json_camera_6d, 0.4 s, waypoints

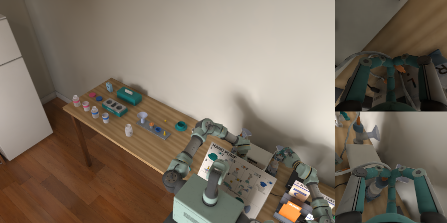R 705 251 1600, -19 -34 92, 98 -7 18, 0, tips 0 -10 132, 6 4 133, -4 4 133. L 469 374 1727, 4 71 70, -62 -54 57, 0, tips 0 12 132, 2 -1 132, -7 -5 131. Base. Camera 1468, 1 -75 -67
{"right": {"position": [0.705, 0.251, 1.600], "rotation": [-0.004, -0.936, -0.352, 0.981, -0.072, 0.181], "gripper": 0.000, "thumb": [0.000, -0.010, 0.132], "index": [0.006, 0.004, 0.133], "middle": [-0.004, 0.004, 0.133]}, "left": {"position": [0.469, 0.374, 1.727], "rotation": [-0.786, 0.455, -0.418, -0.617, -0.538, 0.575], "gripper": 0.000, "thumb": [0.000, 0.012, 0.132], "index": [0.002, -0.001, 0.132], "middle": [-0.007, -0.005, 0.131]}, "base": [0.000, 0.000, 0.000]}

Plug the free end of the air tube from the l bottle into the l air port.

{"right": {"position": [0.704, 0.266, 1.617], "rotation": [-0.002, -0.944, -0.330, 0.981, -0.067, 0.185], "gripper": 0.030, "thumb": [0.000, 0.015, 0.110], "index": [-0.024, -0.013, 0.094], "middle": [0.025, -0.014, 0.093]}, "left": {"position": [0.470, 0.374, 1.728], "rotation": [-0.786, 0.454, -0.419, -0.617, -0.538, 0.575], "gripper": 0.013, "thumb": [0.000, -0.006, 0.118], "index": [-0.021, 0.011, 0.108], "middle": [0.014, 0.008, 0.110]}, "base": [0.000, 0.000, 0.000]}
